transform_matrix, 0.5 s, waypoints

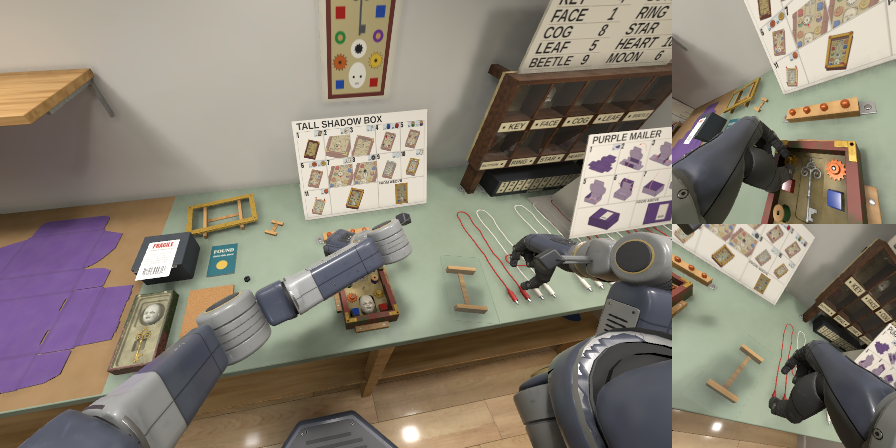R 341 -450 142, 0 0 -100, 98 -20 0, 24, tips 15 19 124, 15 74 125, 7 43 74, -10 40 66, -21 39 59. L 508 -103 41, 6 4 -100, -81 -58 -7, 2, tips 15 -34 124, 16 -58 125, 7 -44 66, -10 -42 58, -22 -41 53. Base. Camera 111 -16 619, 67 -11 -74, -17 -99 0
right matrix: 0.195 0.981 0.003 0.341 0.981 -0.195 0.002 -0.450 0.002 0.002 -1.000 0.142; gripper: 0.024; thumb: 0.015 0.019 0.124; index: 0.015 0.074 0.125; middle: 0.007 0.043 0.074; ring: -0.010 0.040 0.066; little: -0.021 0.039 0.059
left matrix: 0.577 -0.815 0.057 0.508 -0.817 -0.576 0.035 -0.103 0.004 -0.067 -0.998 0.041; gripper: 0.002; thumb: 0.015 -0.034 0.124; index: 0.016 -0.058 0.125; middle: 0.007 -0.044 0.066; ring: -0.010 -0.042 0.058; little: -0.022 -0.041 0.053
base: 0.000 0.000 0.000

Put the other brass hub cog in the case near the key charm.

right matrix: 0.195 0.981 0.002 0.341 0.981 -0.195 0.001 -0.450 0.002 0.002 -1.000 0.142; thumb: 0.015 0.020 0.124; index: 0.015 0.073 0.125
left matrix: 0.577 -0.815 0.057 0.507 -0.817 -0.576 0.036 -0.104 0.004 -0.067 -0.998 0.041; gripper: 0.005; thumb: 0.015 -0.032 0.124; index: 0.016 -0.060 0.125; middle: 0.007 -0.044 0.065
